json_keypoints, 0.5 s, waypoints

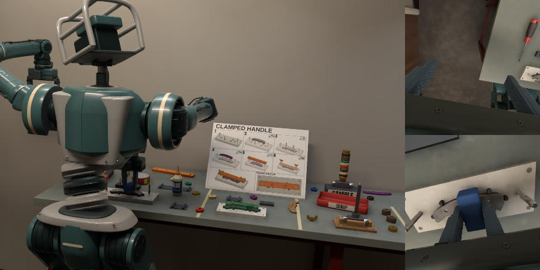R 256 -5 849, 1 0 -100, 3 -100 0, 30. L 367 431 1156, 0 0 -100, 0 -100 0, 110. Base. Camera -1151 -572 1388, 96 20 -21, 21 -98 5
{"right": {"points": [254.8, -5.2, 968.6, 255.4, 19.7, 848.6, 257.0, -30.0, 848.6]}, "left": {"points": [367.4, 430.6, 1275.6, 367.5, 365.6, 1155.5, 367.4, 495.6, 1155.6]}, "base": [0.0, 0.0, 0.000]}

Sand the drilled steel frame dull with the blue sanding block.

{"right": {"points": [254.1, -46.3, 965.6, 254.6, -25.1, 845.8, 256.0, -66.1, 845.5]}, "left": {"points": [367.6, 430.5, 1275.4, 367.7, 365.5, 1155.4, 367.6, 495.5, 1155.4]}, "base": [0.0, -0.1, 0.000]}
